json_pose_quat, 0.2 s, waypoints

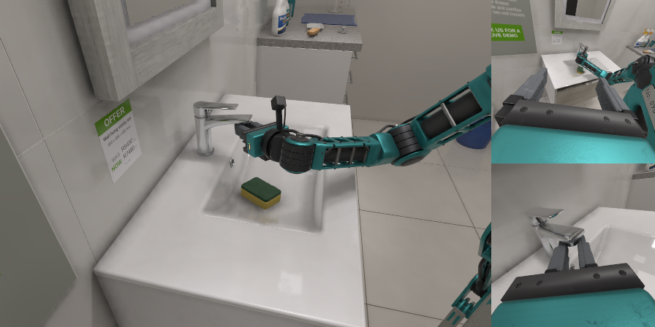R 371 -650 899, -2 -98 -17, -100 2 0, 22. L 312 63 1191, 26 -93 -26, -96 -28 1, 94. Camera 729 -57 1275, -43 -70 -57, -85 52 0
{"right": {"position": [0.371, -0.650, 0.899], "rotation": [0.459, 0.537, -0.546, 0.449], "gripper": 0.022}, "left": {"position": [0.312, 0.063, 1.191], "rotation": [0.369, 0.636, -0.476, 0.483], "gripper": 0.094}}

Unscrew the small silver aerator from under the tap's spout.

{"right": {"position": [0.371, -0.648, 0.900], "rotation": [0.467, 0.526, -0.556, 0.443], "gripper": 0.000}, "left": {"position": [0.312, 0.064, 1.191]}}
